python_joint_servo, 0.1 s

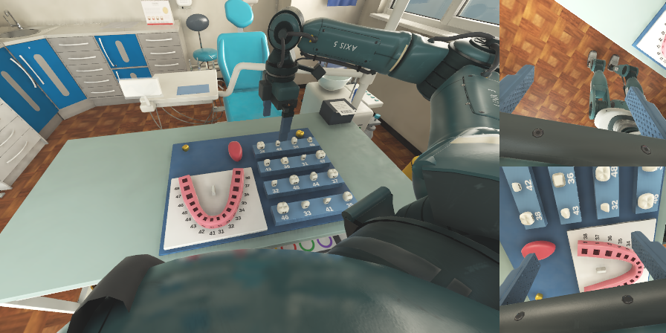R joints 100 65 -90 107 -82 97 -33, 429 -309 241, -1 2 -100, -97 24 1, 110. L joints 157 55 -122 96 -52 112 -142, 361 321 470, 0 0 -100, 0 -100 0, 110. Torso joints 468. Base. Head -30 48. Camera 97 -40 534, 58 -33 -74, -50 -87 0
right.servo_j([1.746, 1.126, -1.576, 1.870, -1.437, 1.688, -0.574])
right.gripper.move(0.110)
left.servo_j([2.737, 0.968, -2.129, 1.674, -0.916, 1.958, -2.486])
left.gripper.move(0.110)
torso.move(0.468)
base.move(0.000, 0.000, 0.000)
head.move(-0.525, 0.839)

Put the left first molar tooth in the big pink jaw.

right.servo_j([1.707, 1.154, -1.552, 1.892, -1.476, 1.686, -0.505])
head.move(-0.522, 0.838)
